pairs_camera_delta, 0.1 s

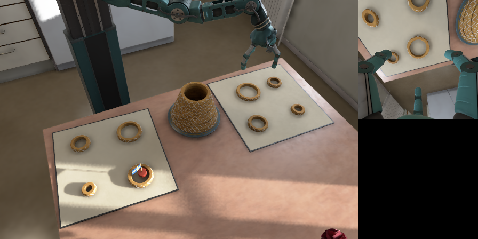R 321 -245 1172, 0 63 78, -90 -34 28, 126, tips 0 -72 152, 62 36 153, -62 36 152. Base. Camera 948, 0 -63 -78

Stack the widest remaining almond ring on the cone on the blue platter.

position x=+0 y=+14 z=+17 grip=+1 thumb thumb_x=+0 thumb_y=+0 thumb_z=+0 index index_x=+0 index_y=+0 index_z=+0 middle middle_x=+0 middle_y=+0 middle_z=+0 | base forward=+0 left=+0 turn_left=+0.0
